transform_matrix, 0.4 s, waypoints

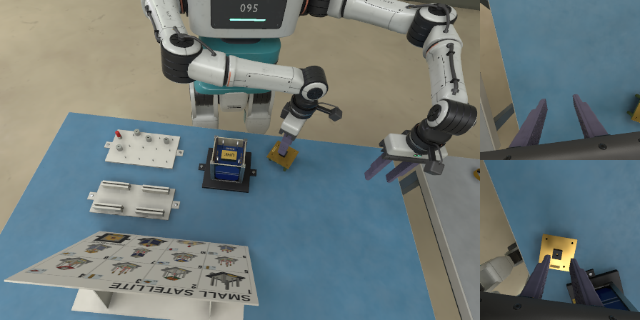R 408 115 943, 0 -1 -100, 79 -61 1, 39. L 559 350 989, 0 0 -100, -20 -98 0, 52. Base. Camera 834 -138 1603, -50 13 -86, 12 99 8
right matrix: 0.613 0.790 0.001 0.408 0.790 -0.613 -0.009 0.115 -0.006 0.006 -1.000 0.943; gripper: 0.039
left matrix: 0.979 -0.202 -0.003 0.559 -0.202 -0.979 0.003 0.350 -0.004 -0.002 -1.000 0.989; gripper: 0.052
base: 0.000 0.000 0.000

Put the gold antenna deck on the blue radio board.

right matrix: 0.630 0.777 -0.002 0.406 0.777 -0.630 0.002 0.121 0.000 -0.003 -1.000 0.931
left matrix: 0.979 -0.202 -0.003 0.558 -0.202 -0.979 0.002 0.349 -0.004 -0.002 -1.000 0.989
